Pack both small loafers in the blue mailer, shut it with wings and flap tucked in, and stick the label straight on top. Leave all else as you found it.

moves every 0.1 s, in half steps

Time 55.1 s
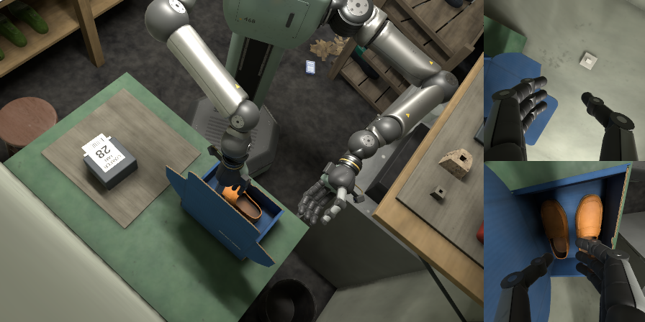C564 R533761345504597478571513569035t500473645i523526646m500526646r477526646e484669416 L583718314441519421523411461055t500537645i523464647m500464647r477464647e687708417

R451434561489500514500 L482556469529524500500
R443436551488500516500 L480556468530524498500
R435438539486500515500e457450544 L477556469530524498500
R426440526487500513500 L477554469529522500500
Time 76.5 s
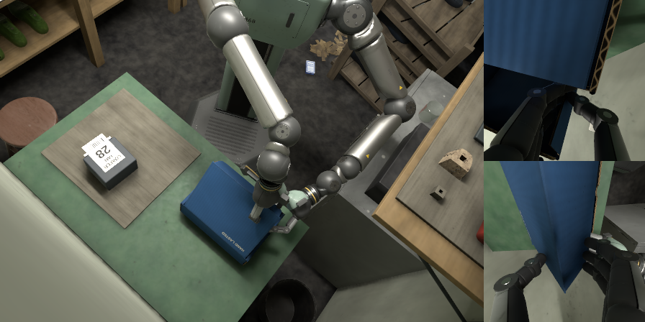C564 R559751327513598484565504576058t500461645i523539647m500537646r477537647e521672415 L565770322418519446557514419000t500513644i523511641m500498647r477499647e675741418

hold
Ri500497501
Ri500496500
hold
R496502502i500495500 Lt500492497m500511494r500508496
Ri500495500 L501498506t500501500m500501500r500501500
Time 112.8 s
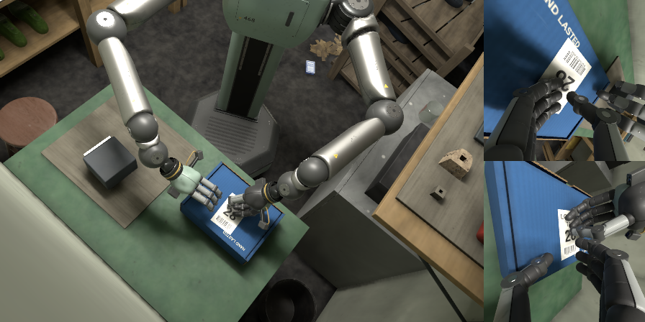C564 R521771340567569472559428464035t500473645i523526647m500526646r477526646e446702430 L541775337447585499415447500005t500512645i523489647m500489647r477489647e637707385

R496502517497478524500e520460480
R497510512496484517500e514474485
R500518507499492509500
R500522504 L505518508502494497500
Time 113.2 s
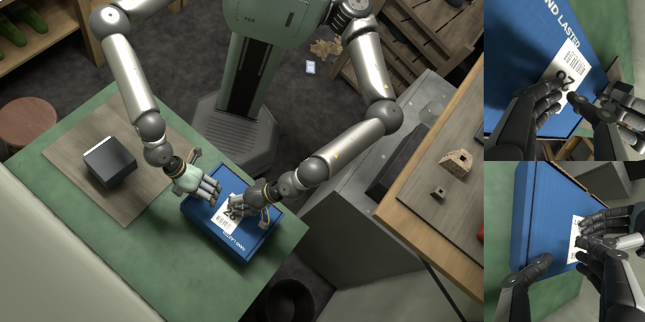C564 R520773342561576478572435474035t500473645i523526647m500526646r477526646e449696428 L541775337446584499416446500006t500512645i523489647m500489647r477489647e637707385

R501520503 L506516509503486495500r500494502
R502512501500500500500 L509516513504478491500i500489504
R502508501t500497501 L511516516505470489500
Rt500495501 L511516516505468489500
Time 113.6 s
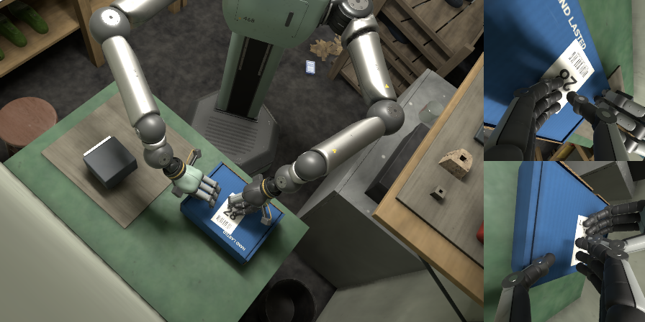C564 R520775343560577478572436474031t500476644i523526647m500526646r477526646e449697428 L541775338451587492414451486006t500512645i523490647m500489647r477488647e638708385

R503504499500500500500t500494502 L510516514505468489500m500492502
Rt500493502 L506516509504470486500i500488504r500495502
Rt500492502 L498516499505476484500
Rt500492502 L489514484507482485500
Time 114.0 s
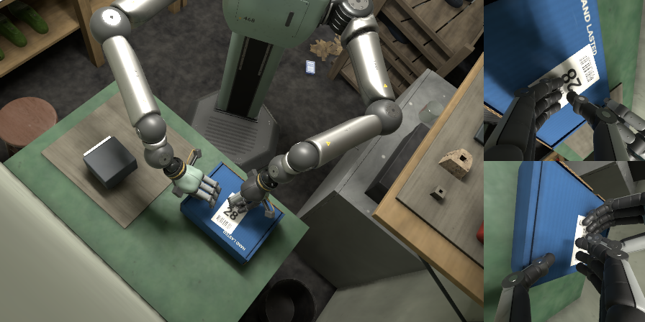C564 R520775343560577478572436474032t500476644i523526647m500526646r477526646e449697428 L542776339461591485415458467006t500512645i523489647m500488647r477488647e634706385

R500506500t500492502 L479514470507484485500r500496502
Rt500492502 L473516464507486485500i500489503m500495502r500497502
Rt500492502 L473516464508490488500
Rt500491502 L473518464505492492500m500497501r500499501
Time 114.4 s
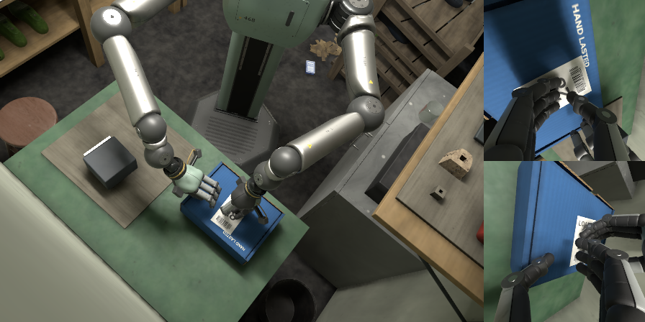C564 R520775343560577478572436475033t500475644i523526647m500526646r477526646e450697428 L537775332472595486415469457010t500512645i523486648m500485647r477486648e618702383

R502508501 L475518465503494495500i500493502m500498501
Rt500490502 L474518467502496497500i500494502m500499501
L476518468501496498500i500495502m500500501r500500501
Rt500489502 L480518473i500496502m500501501r500501500
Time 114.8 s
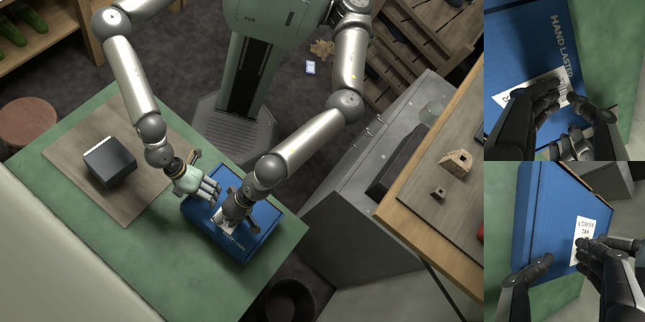C564 R520775343560577478572436475034t500474644i523526647m500526646r477526646e450697428 L532775325476596486416473453009t500512645i523485647m500486647r477487648e602700384

L485518479500498500500i500497503m500501501
L490516489i500498503m500501501
Rt500488502 Li500498503
L498516499i500498502r500500499
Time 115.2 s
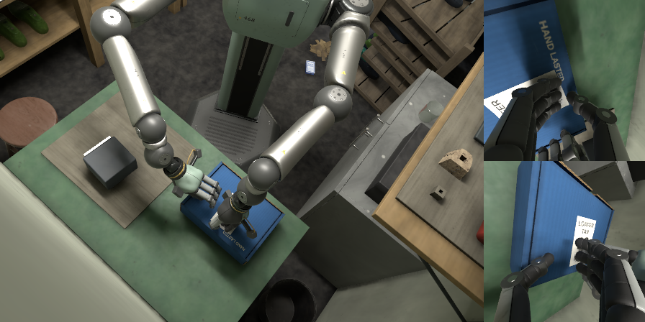C564 R520775343560577478572436475034t500474644i523526647m500526646r477526646e450697428 L530775322477596486416473452006t500512645i523487647m500488647r477488647e595699386

hold
R499508502t500488502 Lt500502500i500496502m500498500r500498499
R499498502 L500506500t500505500i500492502m500493500r500495500
R499486502t500488503 L500492500t500508500i500487501m500488499r500492500
